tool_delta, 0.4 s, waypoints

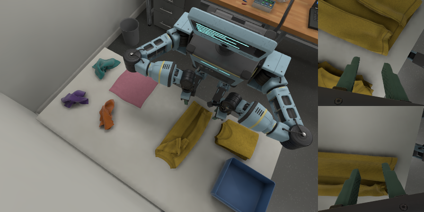R 180 990 490, 13 99 -9, 36 4 93, 38. L 342 998 398, -9 99 7, 35 -4 94, 40. Base. Camera 1898, 1 91 41, 100 -1 0

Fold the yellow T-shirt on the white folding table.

R480522540501497523500 L509513534500502523497 B500500500
